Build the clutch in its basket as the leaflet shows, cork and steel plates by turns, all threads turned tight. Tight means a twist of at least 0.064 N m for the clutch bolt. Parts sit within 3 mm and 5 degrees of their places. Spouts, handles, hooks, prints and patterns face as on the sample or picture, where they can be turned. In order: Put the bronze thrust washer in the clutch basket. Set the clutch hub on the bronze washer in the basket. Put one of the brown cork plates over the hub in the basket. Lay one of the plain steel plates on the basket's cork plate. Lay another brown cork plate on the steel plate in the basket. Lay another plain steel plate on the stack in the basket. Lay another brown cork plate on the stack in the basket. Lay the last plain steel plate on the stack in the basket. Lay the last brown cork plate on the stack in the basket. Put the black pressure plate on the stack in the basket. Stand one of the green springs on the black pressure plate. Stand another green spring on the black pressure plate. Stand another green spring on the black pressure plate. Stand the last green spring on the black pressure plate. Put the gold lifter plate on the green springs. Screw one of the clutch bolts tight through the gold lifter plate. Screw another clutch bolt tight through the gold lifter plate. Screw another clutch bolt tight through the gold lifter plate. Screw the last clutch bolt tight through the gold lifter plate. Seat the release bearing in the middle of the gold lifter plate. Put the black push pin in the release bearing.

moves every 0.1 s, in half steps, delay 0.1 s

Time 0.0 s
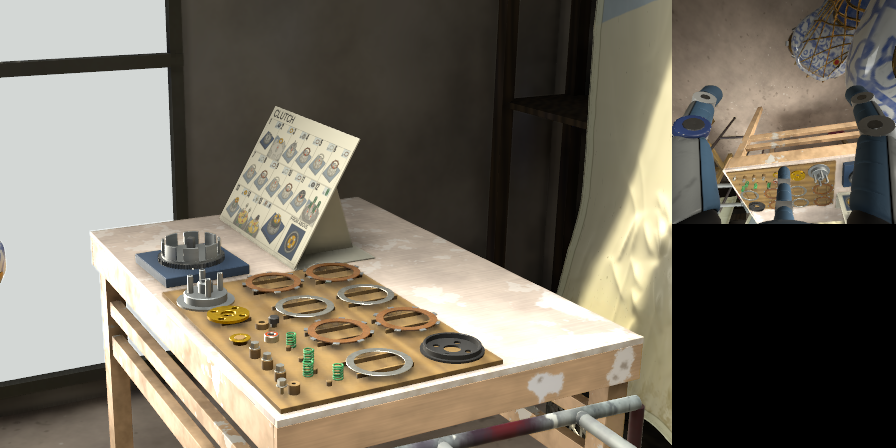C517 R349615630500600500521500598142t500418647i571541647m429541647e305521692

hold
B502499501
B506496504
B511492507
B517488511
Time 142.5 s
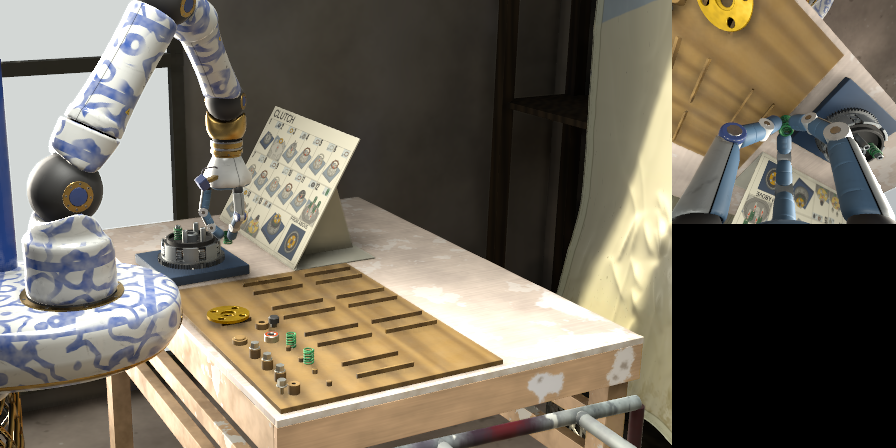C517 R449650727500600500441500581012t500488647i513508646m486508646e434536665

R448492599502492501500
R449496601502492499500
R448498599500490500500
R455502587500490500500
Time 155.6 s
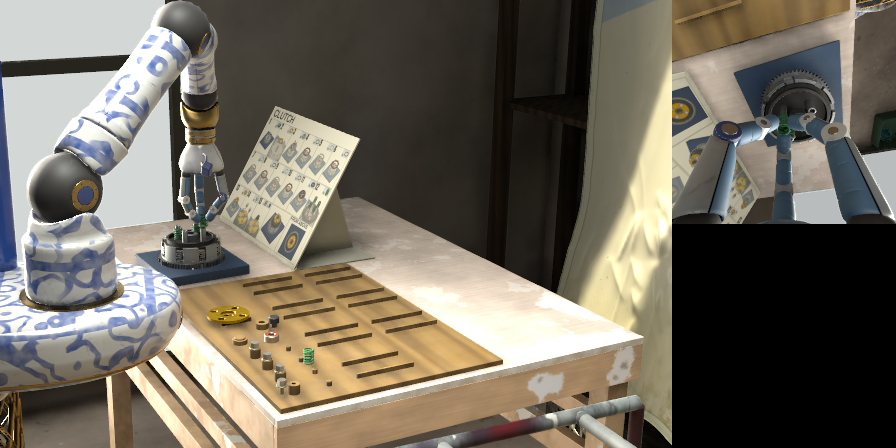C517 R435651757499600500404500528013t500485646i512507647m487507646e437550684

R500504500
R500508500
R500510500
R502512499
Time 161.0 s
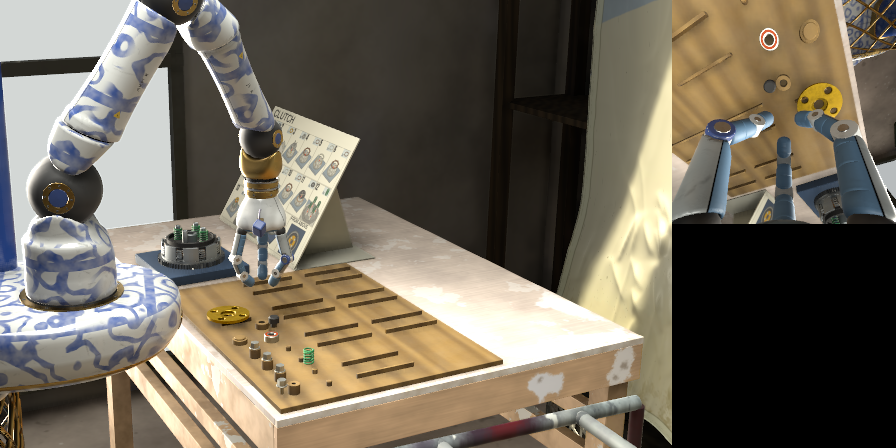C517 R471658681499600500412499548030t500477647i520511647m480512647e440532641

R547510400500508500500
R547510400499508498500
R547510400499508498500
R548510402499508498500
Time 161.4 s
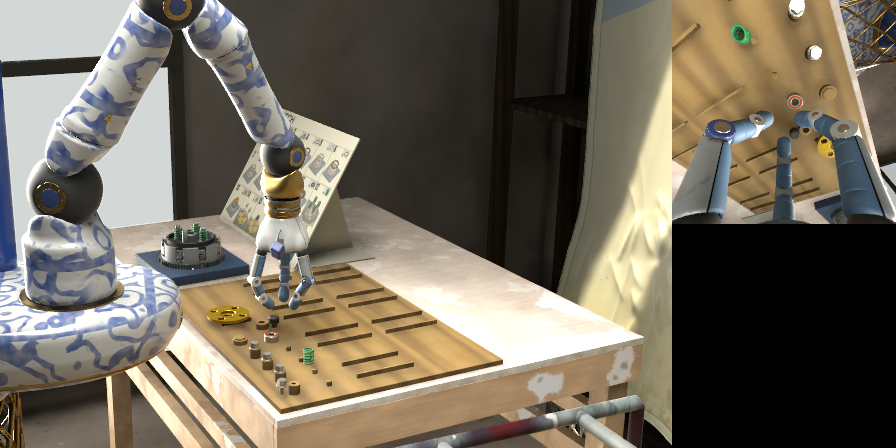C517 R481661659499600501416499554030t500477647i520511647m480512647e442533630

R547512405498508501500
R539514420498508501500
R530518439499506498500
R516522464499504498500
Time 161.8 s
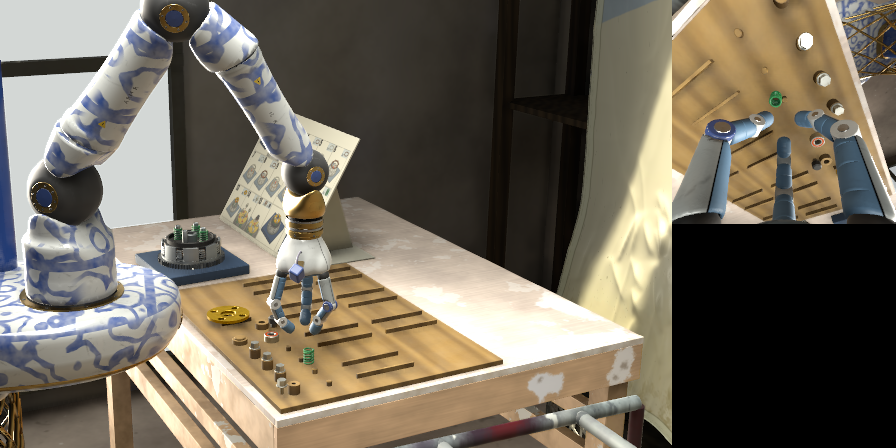C517 R490663641499600501419499559030t500477647i520511647m480512647e445536620

R507524483
R503516497
R501506502
hold
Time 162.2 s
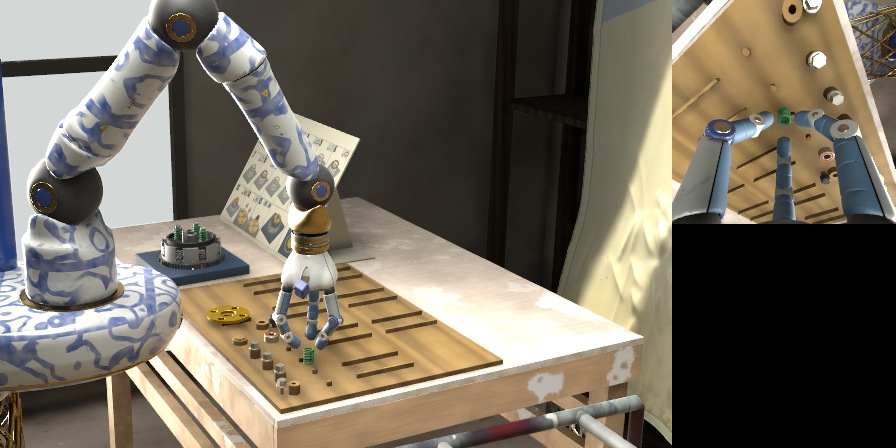C517 R491668637499600501420499560030t500477647i520511647m480512647e448538617

hold
hold
R499508498
R498518499
R498522501
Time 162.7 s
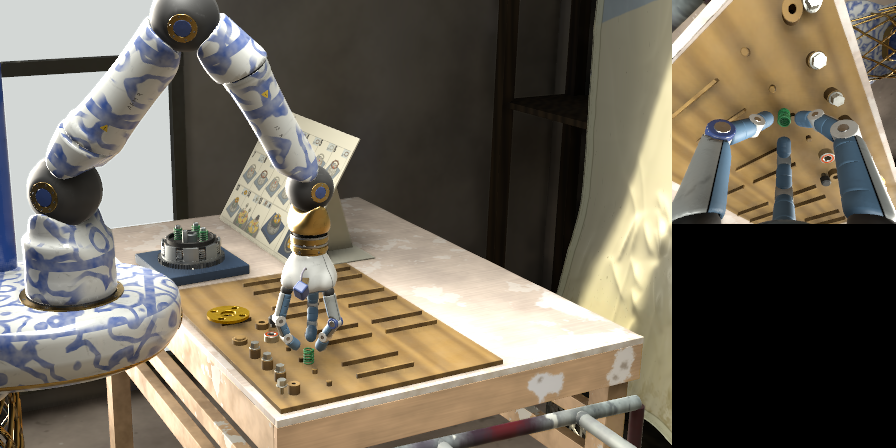C517 R491669637499600501420499560030t500477647i520511647m480512647e449539618

R498520501
R500512500
hold
hold
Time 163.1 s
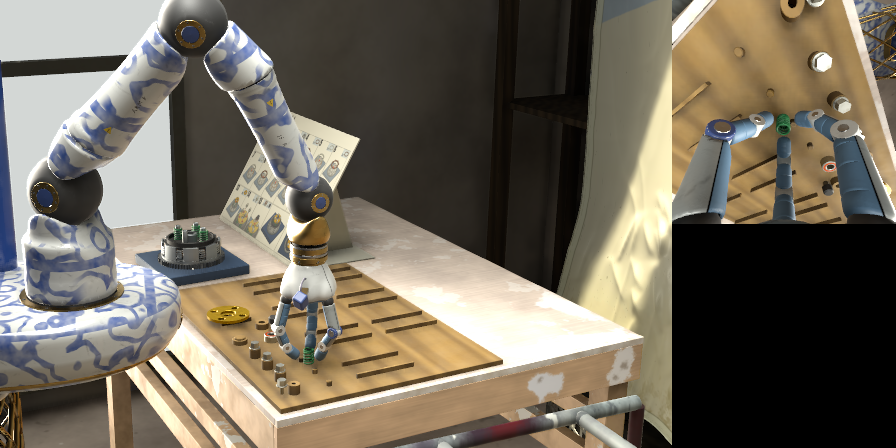C517 R491672637499600501420499560030t500477647i520511647m480512647e451541618

Rt500504500i497498500m503498500
Rt500506500i495497500m505497500
Rt500506500i495497500m505497500
Rt500506500i495497500m505497500
Rt500506499i495497499m506497499
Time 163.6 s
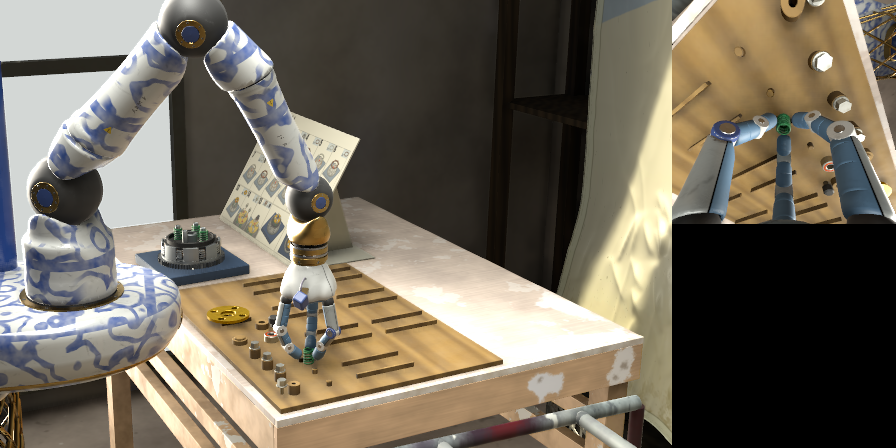C517 R491672637499600501420499560020t500483647i516509647m484509647e451541618

Rt500506499i495497499m505497499
Rt500501499i497499499m501499499
Rt500504498i495498497m505497497
Rt500506497i492496496m509495495
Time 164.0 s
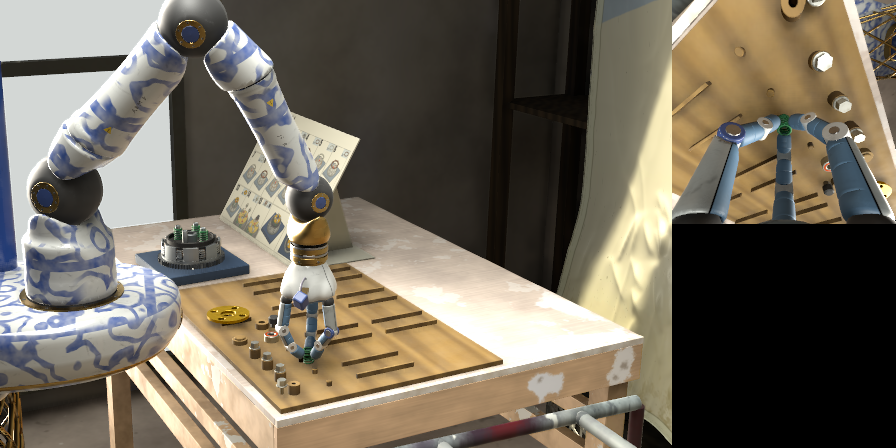C517 R491672637500600501420499560014t500486647i513507647m486508647e451541618

Ri493496496
hold
hold
R500486500m508495496
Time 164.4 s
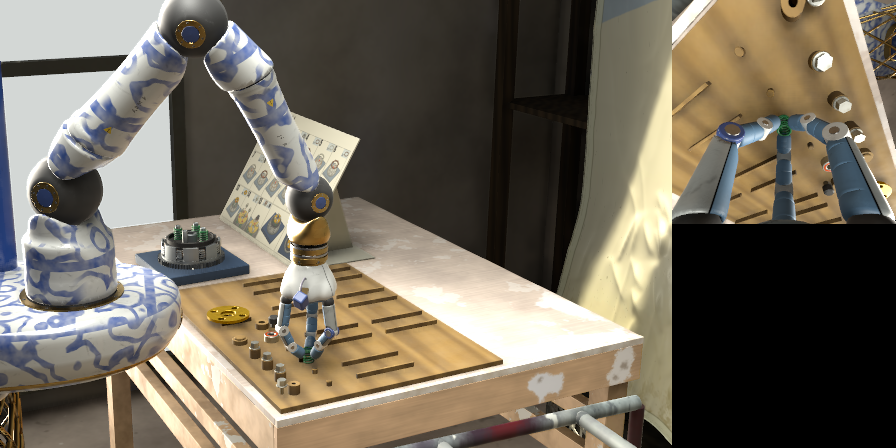C517 R491672637500600501420499560013t500486647i512507646m487508647e451541618

R499472502
R490462516499496498500
R479460535500492500500
R467466558500486500500
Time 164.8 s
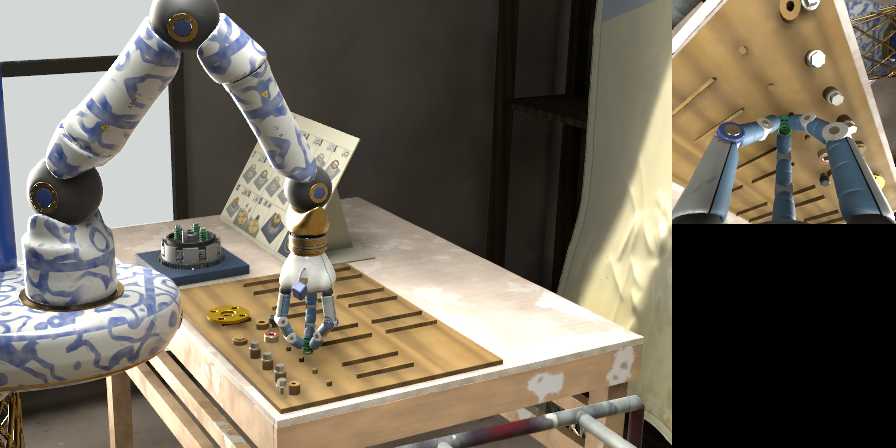C517 R490667639500600501419500559012t500486647i512507646m487508647e448538619

R456476576500482500500
R450480590500480500500
R445482596501480502500
R443482596501478502500
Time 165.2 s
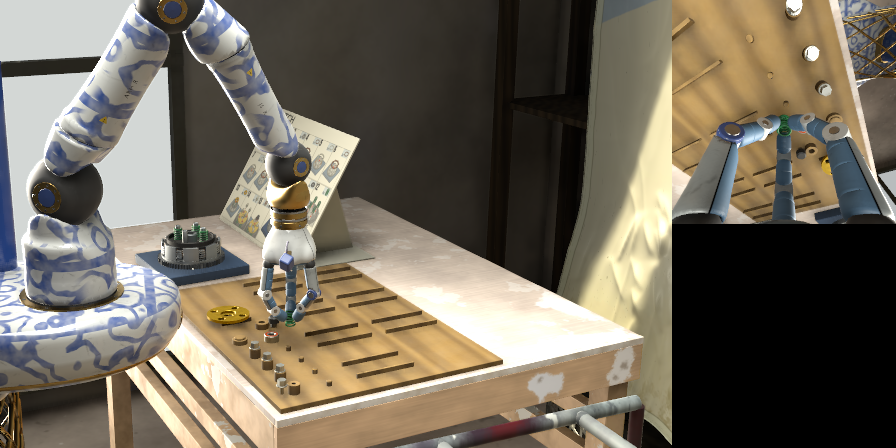C517 R482661654501600500413501549012t500486647i512507646m487507647e442533626

R445482596501478502500
R445482596501478502500
R445482596501478502500
R446482598502480501500
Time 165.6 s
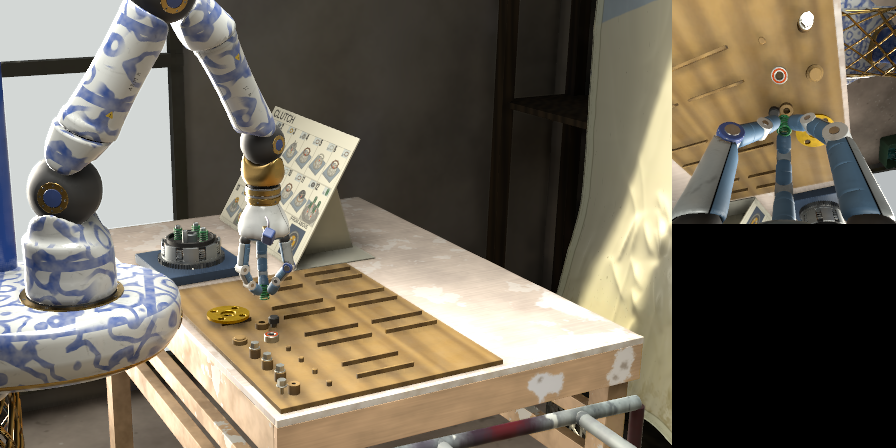C517 R470657674500600500406500534012t500486647i512507646m487507647e438530635

R445482596502480501500
R445480596500478500500
R445480596500478500500
R446482598502478501500
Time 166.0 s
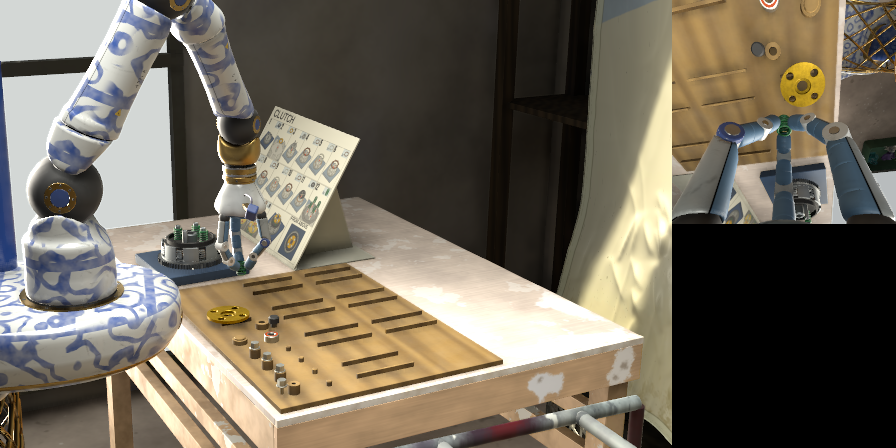C517 R458653695500600499402500519012t500486647i512507646m487507647e437531644

R445482596502478501500
R445482596501476502500
R445484596501474502500
R445486596502478499500
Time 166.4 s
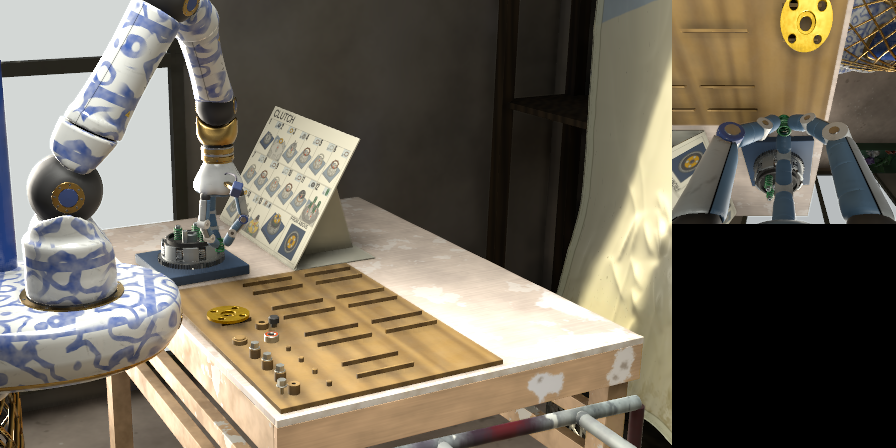C517 R446649716500600499400500502012t500486647i512507646m487507647e438534655

R445488596502482499500t500506497i494497497
R443494596502482501500
R447498595501480502500
R452500583500482500500
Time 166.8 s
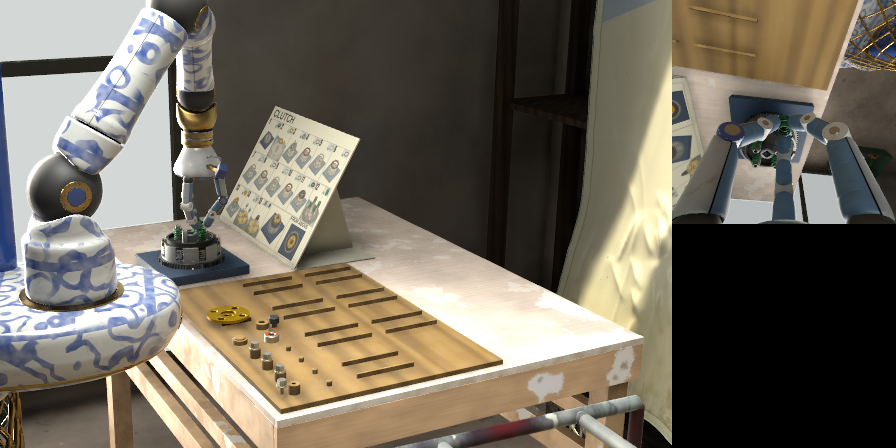C517 R435647736499600500401499487012t500487646i512507646m487508647e439540668

R460504568502484499500
R475514541
R489522518
R497516505
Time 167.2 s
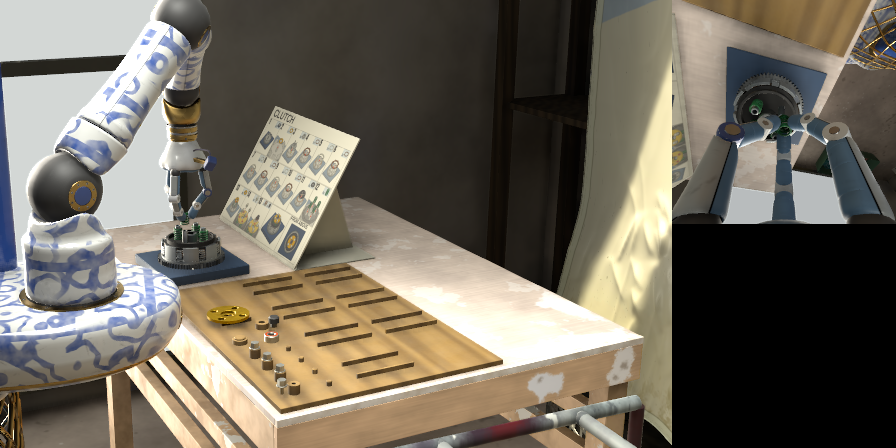C517 R426649751499600499403499476012t500487646i512507646m487508647e438547680

hold
hold
hold
hold
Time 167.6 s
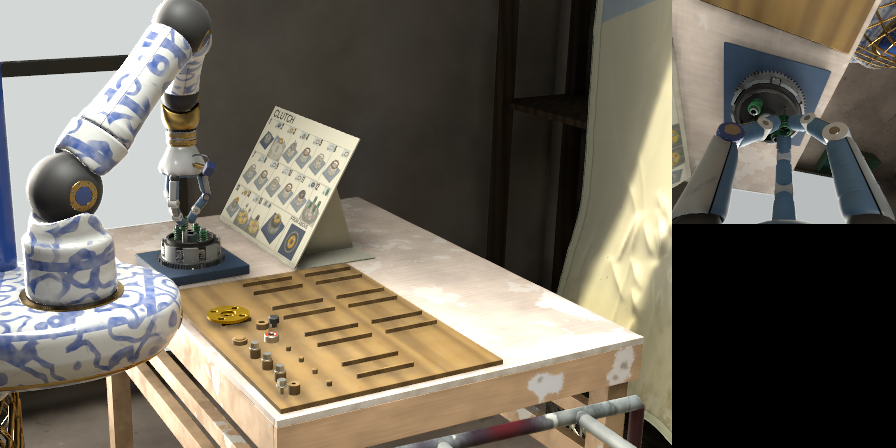C517 R426651751499600500403499476012t500487646i512507646m487508647e438548681

R500498500500498500500
hold
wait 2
R502500499
R504500501
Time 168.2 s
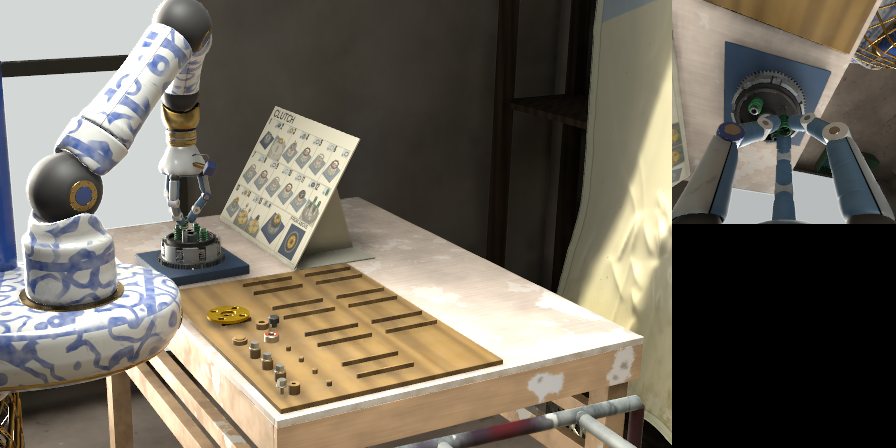C517 R426651752499600500403499476012t500487646i512507646m487508647e438548681

R504500501501500502500
R502502499
R500504500
R498508501
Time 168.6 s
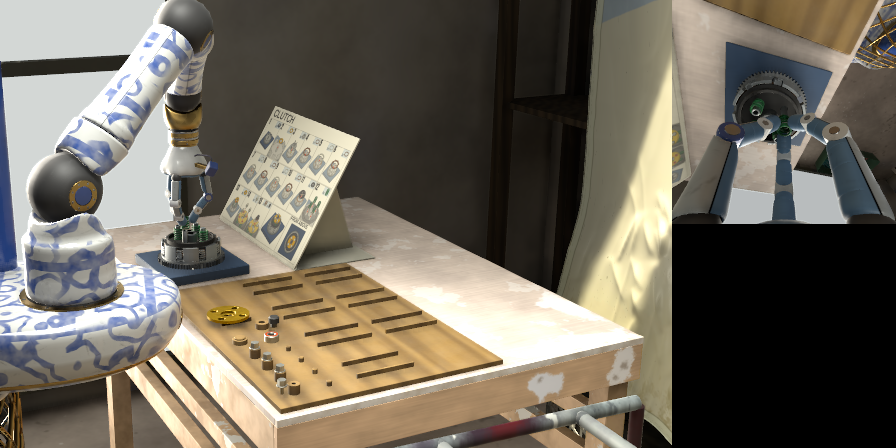C517 R427651752498600500403498476012t500487646i512507646m487508647e439549681

R500510500
R500510500
R500510500
R500512500i495497498
